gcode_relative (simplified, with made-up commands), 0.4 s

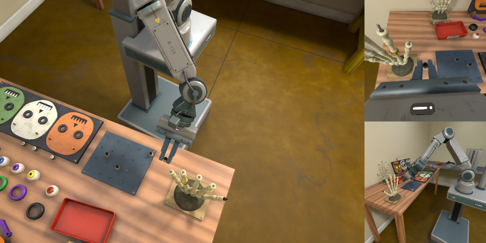R 323 -507 149, 2 -71 -71, -99 -12 10, 13. Base. Camera 474 -728 871, -20 43 -88, 88 48 3

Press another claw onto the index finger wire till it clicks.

G91 G1 X75.8 Y6.4 Z47.6 A-0.9 B2.9 C-0.1 S0.0
